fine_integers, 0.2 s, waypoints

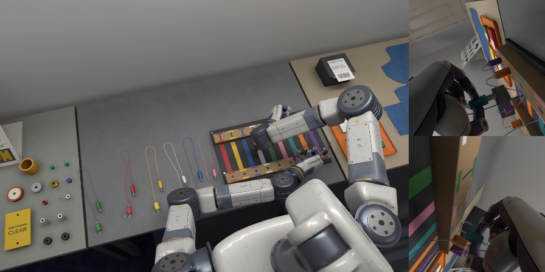R 545 -316 872, -4 -92 -39, 99 1 -13, 5, tips 18 33 106, 18 60 108, 7 45 62, -10 43 56, -22 42 51. L 393 -306 906, 88 -34 -34, 35 94 -5, 2, tips 18 -34 107, 18 -57 108, 7 -44 66, -10 -42 59, -22 -40 53. Base. Camera 37 179 1936, 44 -12 -89, -26 -97 0
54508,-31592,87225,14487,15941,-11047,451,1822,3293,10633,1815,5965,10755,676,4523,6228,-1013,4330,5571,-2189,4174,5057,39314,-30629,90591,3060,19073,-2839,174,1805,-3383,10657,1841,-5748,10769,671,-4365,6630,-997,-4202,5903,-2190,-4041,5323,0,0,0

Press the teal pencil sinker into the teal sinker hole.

54507,-31592,87625,14496,15932,-11051,56,1836,3801,10438,1917,5338,10356,679,4441,6284,-1044,4271,5596,-2149,4175,5055,39277,-30722,92292,3055,19068,-2841,0,1837,-3719,10523,1865,-5483,10618,671,-4369,6648,-1014,-4200,5840,-2163,-4040,5325,0,20,3
